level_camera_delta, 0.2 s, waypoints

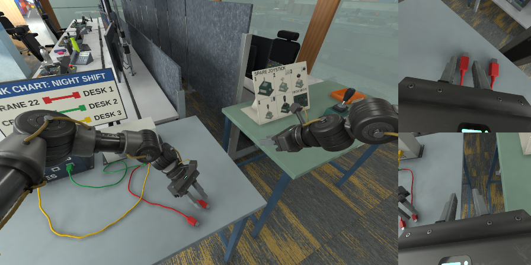R 243 414 454, -43 67 60, 81 0 58, 33. L 6 577 311, 62 68 -39, -53 0 -85, 33. Base. Camera 1452, 0 64 77, 100 0 0

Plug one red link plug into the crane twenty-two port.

R500499500500500500500 L503508497500500499500 B500500500
